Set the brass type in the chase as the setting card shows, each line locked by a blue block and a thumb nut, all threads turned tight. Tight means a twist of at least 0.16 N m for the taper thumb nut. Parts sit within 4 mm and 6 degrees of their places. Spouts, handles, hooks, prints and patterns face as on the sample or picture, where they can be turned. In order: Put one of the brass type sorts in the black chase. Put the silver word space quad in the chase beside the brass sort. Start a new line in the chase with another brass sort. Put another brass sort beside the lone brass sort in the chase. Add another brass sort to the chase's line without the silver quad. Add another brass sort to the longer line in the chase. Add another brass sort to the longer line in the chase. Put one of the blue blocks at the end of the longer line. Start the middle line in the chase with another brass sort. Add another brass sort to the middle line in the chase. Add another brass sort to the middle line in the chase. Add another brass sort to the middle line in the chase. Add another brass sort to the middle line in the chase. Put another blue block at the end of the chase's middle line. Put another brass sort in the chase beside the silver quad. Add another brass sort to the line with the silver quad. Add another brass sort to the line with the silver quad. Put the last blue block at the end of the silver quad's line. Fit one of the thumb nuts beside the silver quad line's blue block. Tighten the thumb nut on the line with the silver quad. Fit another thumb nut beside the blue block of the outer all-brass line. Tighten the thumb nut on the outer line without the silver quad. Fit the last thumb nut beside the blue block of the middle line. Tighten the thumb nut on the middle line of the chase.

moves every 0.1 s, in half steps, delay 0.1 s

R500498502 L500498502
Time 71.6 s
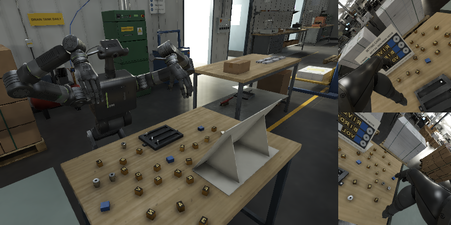C525 R418567448500600500558500418096t515488623i521606624m504606625r487607622l472604602e334555460 L507580483500600500442500582096t515512623i521394624m504394625r487393622l472396602e525567567

R498490504e506504492 L498490504e500506492
R496474506498500500500e514504484 L496474506e498506484
R496456508e520494484 L496456506498500498500e492498480
R498448506e524484488 L498446504e488492478
R500450504e520480492 L498450504e486488480
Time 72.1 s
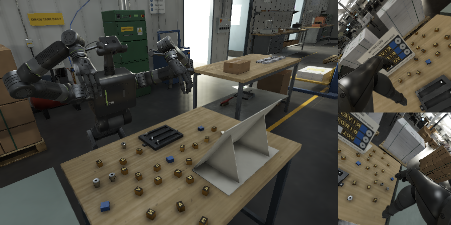C525 R417561449500600499558499418096t515488623i521606624m504606625r487607622l472604602e336555458 L506573484501600499442501582096t515512623i521394624m504394625r487393622l472396602e524567564

R500458502500500500500e514478494 L500458502e488486484
R500462500e510476496 L502462500e488482488
R500460498e512474498 L502462498e486482486
R502466498e512478498 L500468498e486490484
R504482498502500500500e510490494 L500484498502500502500e488502484
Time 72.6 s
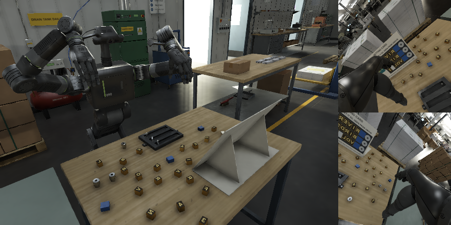C525 R418548449500600499558499418096t515488623i521606624m504606625r487607622l472604602e341547457 L506561483501600499442501582096t515512623i521394624m504394625r487393622l472396602e520562559

R502498498e508502494 L502498500e492512486
hold
hold
hold
hold
